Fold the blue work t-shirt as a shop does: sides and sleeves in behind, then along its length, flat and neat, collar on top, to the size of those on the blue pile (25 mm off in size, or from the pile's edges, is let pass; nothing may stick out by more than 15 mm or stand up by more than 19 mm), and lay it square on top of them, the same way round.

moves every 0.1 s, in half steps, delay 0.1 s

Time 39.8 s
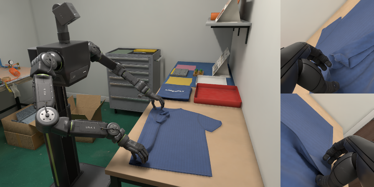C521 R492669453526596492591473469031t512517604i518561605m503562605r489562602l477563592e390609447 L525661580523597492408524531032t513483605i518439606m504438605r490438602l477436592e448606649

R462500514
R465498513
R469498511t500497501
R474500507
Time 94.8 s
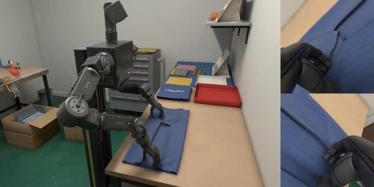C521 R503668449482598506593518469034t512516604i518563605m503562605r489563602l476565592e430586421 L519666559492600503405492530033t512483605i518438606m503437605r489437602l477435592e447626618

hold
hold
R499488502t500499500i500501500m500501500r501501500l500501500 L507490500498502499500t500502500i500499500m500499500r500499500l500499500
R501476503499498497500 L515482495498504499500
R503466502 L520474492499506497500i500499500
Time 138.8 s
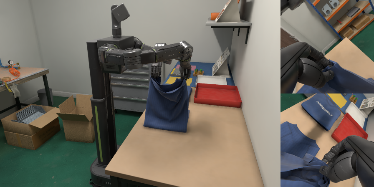C521 R557596544495598483531518593001t513535603i518549605m503549605r489542602l476544592e485556505 L515596558494598483531518594000t514461602i518450605m503454604r489457602l476455592e547586652

hold
hold
hold
L498498503500502500500
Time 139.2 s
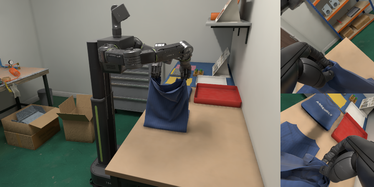C521 R557596543494598483532518593001t513535603i518549605m503549605r489542602l476544592e485556505 L515596558494598483531518594000t514461602i518450605m503454604r489457602l476455592e547586652

hold
R498498503
hold
hold
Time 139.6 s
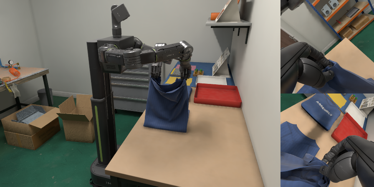C521 R557596543494598483532518593001t513535603i518549605m503549605r489542602l476544592e485556505 L515596558494598484532517593000t514461602i518450605m503454604r489457602l476455592e547586652

R493498486503500499500e493496496 L491498485e502484487
R488498468506498499500e482490491 L485498468501498498500e501470469
R483498453e474484485 L480498454502498497500e500462457
R480500446507500497500e472484484 L479500448504500498500e492472447
R482498447507500497500e471484486 L479500448504500498500
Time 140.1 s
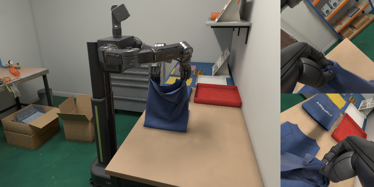C521 R556596540495599485531516594001t513535603i518549605m503549605r489542602l476544592e482554504 L514596554495599484531517594000t514461602i518450605m503454604r489457602l476455592e547582648

R481500449507500497500e473484487 L480500451
R483498453506500499500e473484490 L480498451503500499500
R481500452506500499500e478486490 L481498452503500499500e486474452
R481500452506500499500e479494491 L481498452504500498500e486462452
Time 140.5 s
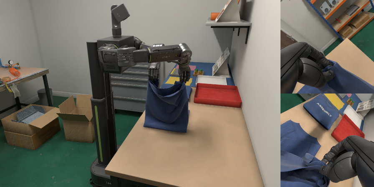C521 R553596531497599489531511594001t513535603i518549605m503549605r489542602l476544592e477551501 L511596545495599487531514594000t514461602i518450605m503454604r489457602l476455592e544579639

R481500452506500499500 L480500454e488452456
R482502455506500499500 L480502454e488450461
R482502455504500498500 L482502455501500498500e485450461
R482504455504500498500 L482504455501500498500e480454458
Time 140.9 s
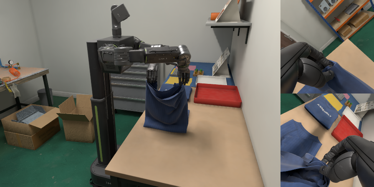C521 R550597522497600493531508595001t513535603i518549605m503549605r489542602l476544592e473551500 L508597537496599489532512594000t514461602i518450605m503454604r489457602l476455592e542572631

R482506455504500498500 L484506456e476458456
R482510455506500499500e489500495 L484508456501500498500e476462456
R484512456506500499500e492500497 L483510457503500499500e474464456
R483512457506500499500 L483512457e469470456
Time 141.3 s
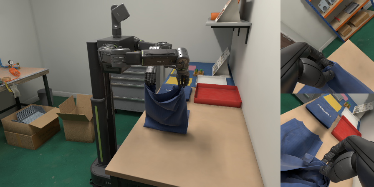C521 R548598514498600495531505595001t513535603i518549605m503549605r489542602l476544592e470552498 L505598529497599490532510594000t514461602i518450605m503454604r489457602l476455592e539565625

R483514457504500498500 L484514458501498498500e466484456
R483516457504500498500 L484516458501498498500e464496457
R483516460504500498500 L485516461
R489510473 L489510473
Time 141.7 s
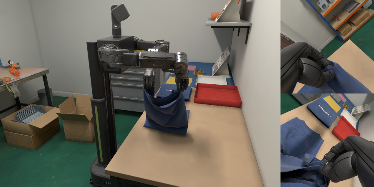C521 R545601507499600499531502595001t513535603i518549605m503549605r489542602l476544592e468553497 L503600521497600492531508595000t514461602i518450605m503454604r489457602l476455592e533561618

L492506487
hold
R498498503
L499498504
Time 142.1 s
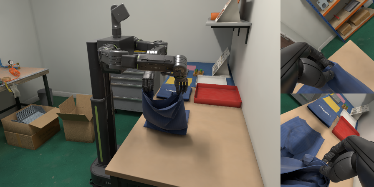C521 R544602503500600500531500595001t513535603i518549605m503549605r489542602l476544592e468554497 L501602517497600492531508595000t514461602i518450605m503454604r489457602l476455592e530562615

hold
hold
hold
R498498506 L500498507
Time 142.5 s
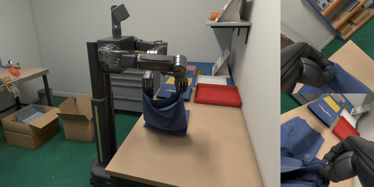C521 R544602503500600500531500595001t513535603i518549605m503549605r489542602l476544592e467554497 L501602517497600492531508595000t514461602i518450605m503454604r489457602l476455592e530562615

hold
hold
R499496504
hold
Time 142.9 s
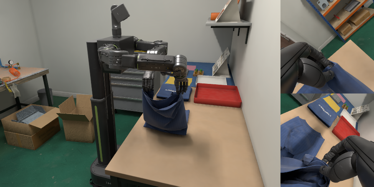C521 R544602503500600500531500595001t513535603i518549605m503549605r489542602l476544592e467554497 L502602518497600492531508595000t514461602i518450605m503454604r489457602l476455592e531562615

hold
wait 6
R498498506 L499498504 B500499500
R499498509 L499498509 B500497500
R501498513 L501498513 B500495500
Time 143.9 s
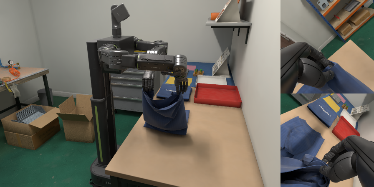C521 R544602504500600500531500595001t513535603i518549605m503549605r489542602l476544592e468554497 L502602518497600492531508595000t514461602i518450605m503454604r489457602l476455592e531562615

R502500516 L503498517 B500493500
R505498522 L505498522 B500491500
R507498526 L506498528 B500489501
R508498532 L508498532 B500488501
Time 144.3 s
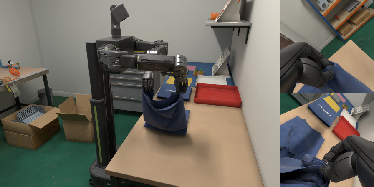C521 R544602503500600500531500595001t513535603i518549605m503549605r489542602l476544592e467554494 L501602517498600492531508595000t514461602i518450605m503454604r489457602l476455592e531562614

R509498534e507494504 L509498534 B500486501
R509498537e511492505 L511498538500502500500 B500485500
R510498540 L510498540 B499484500
R510498540 L510500540 B499484500
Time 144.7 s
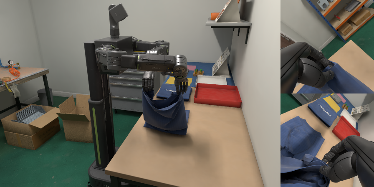C521 R544602503500600500531500595001t513535603i518549605m503549605r489542602l476544592e466553489 L502602517498600492531509595000t514461602i518450605m503454604r489457602l476455592e533561613

R510498543 L510498543 B500484501
R511496541501502498500 L510498543 B500484501
R511498541 L513498542 B500484501
R511498538 L512498539 B500485500
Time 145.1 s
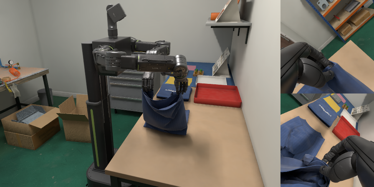C521 R544602503500600500531500595001t513535603i518549605m503549605r489542602l476544592e466553484 L501602517498600492531509595000t514461602i518450605m503454604r489457602l476455592e535561613

R507498536 L509498537 B500486500
R509498534 L509498534e515496524 B500487500
R506498530 L506498530e512494522 B500488501
R504498527 L506498528 B500491501
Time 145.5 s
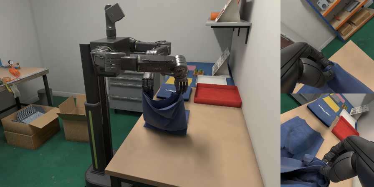C521 R544602503500600500532500595001t513535603i518549605m503549605r489542602l476544592e465553479 L501602517498600492532509595000t514461602i518450605m503454604r489457602l476455592e536561612

R505498522 L505498522 B499493500
R502498518 L502498518 B500495500
R501498513 L501498513 B500497500
R500498507
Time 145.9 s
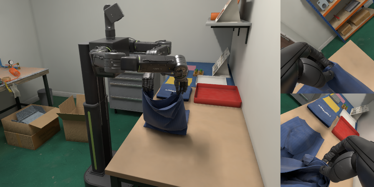C521 R544602503500600500531500595001t513535603i518549605m503549605r489542602l476544592e465553476 L501602518498600492531508595000t514461602i518450605m503454604r489457602l476455592e537561613

hold
hold
hold
hold
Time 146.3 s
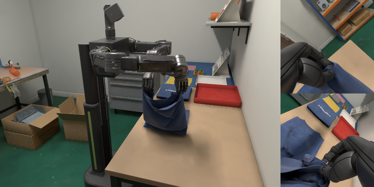C521 R544602504500600500532500595001t513535603i518549605m503549605r489542602l476544592e466553476 L502602518497600492531508595000t514461602i518450605m503454604r489457602l476455592e537561613

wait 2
B500497500
B500488500
B500474500
B500462500
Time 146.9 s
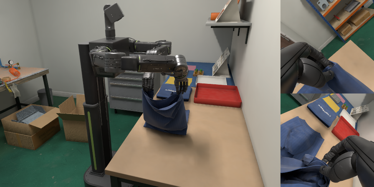C521 R544602503500600500531500595001t513535603i518549605m503549605r489542602l476544592e465553474 L501602517497600492531509595000t514461602i518450605m503454604r489457602l476455592e536561611

B500458500
B500461500
B500472500
B500487500
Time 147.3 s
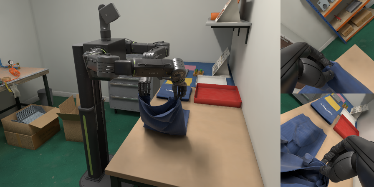C521 R538602485501600501532499595001t513535603i518549605m503549605r489542602l476544592e460553459 L495602500498600493532508595000t514461602i518450605m503454604r489457602l476455592e531561596

hold
hold
hold
hold
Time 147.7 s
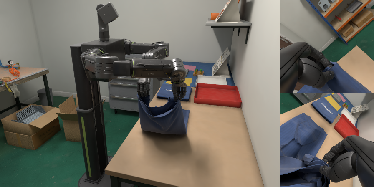C521 R538602485500600500531500595001t513535603i518549605m503549605r489542602l476544592e459553456 L495602499497600492531509595000t514461602i518450605m503454604r489457602l476455592e531561594

hold
hold
hold
hold
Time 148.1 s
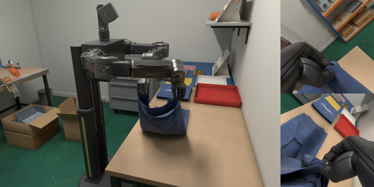C521 R537602483500600501532499595001t513535603i518549605m503549605r489542602l476544592e459553456 L495602497498600492532508595000t514461602i518450605m503454604r489457602l476455592e530561593

hold
hold
hold
hold
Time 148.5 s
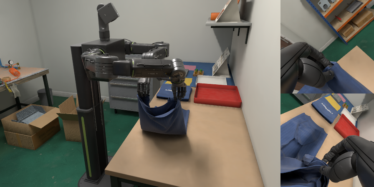C521 R537602484500600500531500595001t513535603i518549605m503549605r489542602l476544592e459553456 L495602498497600492531508595000t514461602i518450605m503454604r489457602l476455592e530561593

hold
hold
hold
hold
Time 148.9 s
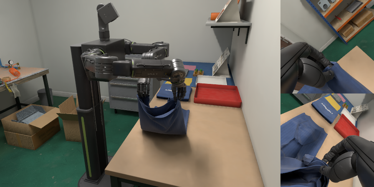C521 R537602484500600500532499595001t513535603i518549605m503549605r489542602l476544592e459553456 L495602498497600492531508595000t514461602i518450605m503454604r489457602l476455592e530561593

hold
R494508491 L494510491501500498500
R490520482 L490520482503500499500
R489530473 L487530472504500498500
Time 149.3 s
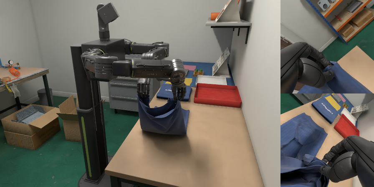C521 R537603483500600500531500595001t513535603i518549605m503549605r489542602l476544592e459553456 L495603497498600492532508595000t514461602i518450605m503454604r489457602l476455592e530561593

R486534470 L486534470
R486536470 L486536470503500499500
R486536470503500499500 L486538470503500499500
R486536470 L488538471
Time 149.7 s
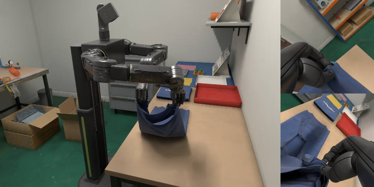C521 R535609478500600501532499595001t513535603i518549605m503549605r489542602l476544592e457556455 L493609492498600495532506595000t514461602i518450605m503454604r489457602l476455592e527563587

R486538470 L486540470
R488540468501500498500 L486542470
R486542467 L488542468e473546472
R486544467501500498500 L486544470e469550470
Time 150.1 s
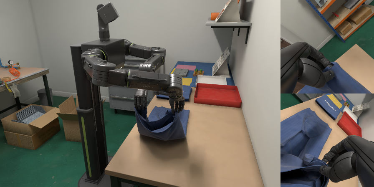C521 R534615472501600502532498595001t513535603i518549605m503549605r489542602l476544592e456559455 L491615486498600496532505595000t514461602i518450605m503454604r489457602l476455592e523567581

R486546467503500499500 L486546470e468544469
R486548470 L486546470e466536468
R488546471503500499500 L486546470e463540469
R490532479 L490532479
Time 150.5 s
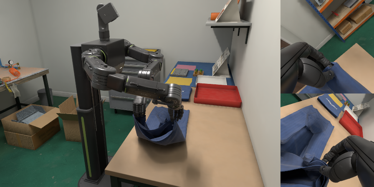C521 R532623466501600504532496595001t513535603i518549605m503549605r489542602l476544592e455563454 L489623481498600496532505595000t514461602i518450605m503454604r489457602l476455592e518574577

hold
hold
L498500503
hold
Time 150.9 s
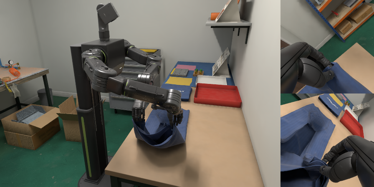C521 R531626464502600505532495595001t513535603i518549605m503549605r489542602l476544592e456565454 L488626478498600496532505595000t514461602i518450605m503454604r489457602l476455592e515578574

R498498503
hold
hold
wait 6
R502482516497500501500 L502482516
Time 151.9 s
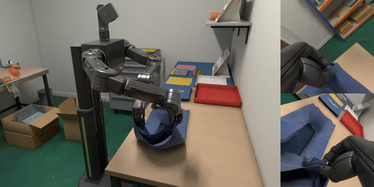C521 R531626464501600504532495595001t513535603i518549605m503549605r489542602l476544592e456565454 L488627478498600495532505595000t514461602i518450605m503454604r489457602l476455592e515578574

R506466528494500501500 L506466528497500501500
R511454538492500502500e507470500 L511454538
R512450544491500503500 L512452544494500501500
R514452545491500503500 L512452544
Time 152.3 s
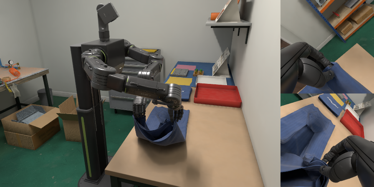C521 R532622468501600501532498595001t513535603i518549605m503549605r489542602l476544592e455563454 L490622482498600494531506595000t514461602i518450605m503454604r489457602l476455592e518577577

R512454544491500503500 L512454544496500502500
R512456544492500502500 L512456544496500502500
R511458545492500502500 L512460544496500502500
R512460547491500503500 L512462547496500502500
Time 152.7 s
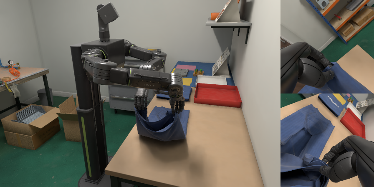C521 R534615474499600496532504595001t513535603i518549605m503549605r489542602l476544592e457558455 L492615489497600491531509595000t514461602i518450605m503454604r489457602l476455592e524574584

R513462549491500503500 L513462549494500501500
R515464550491500503500 L513464549493500503500
R514464552491500503500e526472515 L515466550e526486548
R514466552491500503500e527468518 L514468552493500503500
